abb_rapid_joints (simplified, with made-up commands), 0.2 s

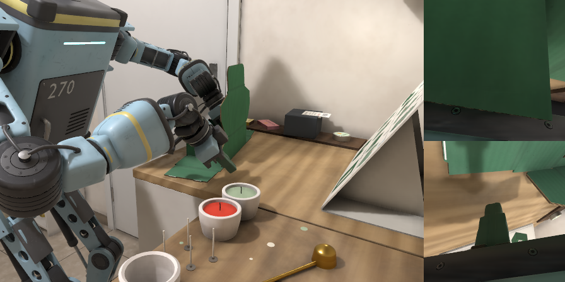R joints 74 28 -64 108 40 -65 53, 538 -20 883, 49 46 -74, -37 88 30, 0. L joints 80 65 -76 124 35 -63 64, 506 281 873, 61 -6 -79, 9 100 -1, 2. Torso joints 432. Base. Camera 679 -758 1185, -24 92 -30, 97 25 1
T_ROB_R: MoveAbsJ [73.7,28.0,-64.0,107.7,39.7,-64.9,52.9], v10, fine, tool0;
T_ROB_R: g_MoveTo 0.0;
T_ROB_L: MoveAbsJ [79.8,64.8,-76.0,124.4,35.2,-63.3,63.8], v10, fine, tool0;
T_ROB_L: g_MoveTo 2.5;
Set_torso [432.3];
Set_base [0.0,0.0,0.0];

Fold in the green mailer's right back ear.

T_ROB_R: MoveAbsJ [74.0,27.4,-64.1,106.7,39.8,-64.9,52.6], v20, fine, tool0;
T_ROB_L: MoveAbsJ [78.9,64.1,-76.8,122.8,34.4,-62.5,63.8], v60, fine, tool0;
T_ROB_L: g_MoveTo 0.0;
Set_base [0.1,0.0,0.0];
